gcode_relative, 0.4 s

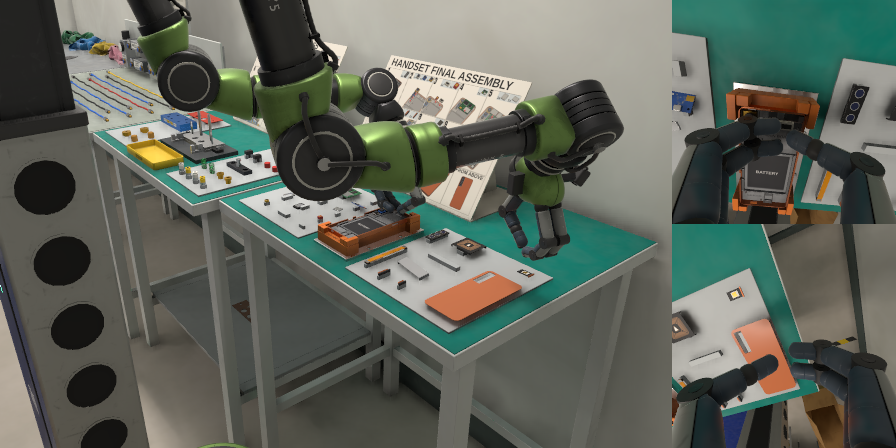R 484 -338 93, 0 0 -100, -26 -97 0, 10, tips 0 -14 129, 12 13 131, -12 13 131. L 511 -18 38, 0 0 -100, 4 -100 0, 3, tips 0 11 130, 12 -12 131, -12 -8 130. Base. Camera -229 -817 527, 54 73 -43, 80 -60 -2

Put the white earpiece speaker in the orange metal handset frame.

T1 G91 G1 X0.2 Y-0.3 Z-0.2 A0.0 B0.0 C0.0 S10.2
T2 G91 G1 X0.7 Y-0.8 Z-0.8 A0.0 B0.0 C0.0 S0.0
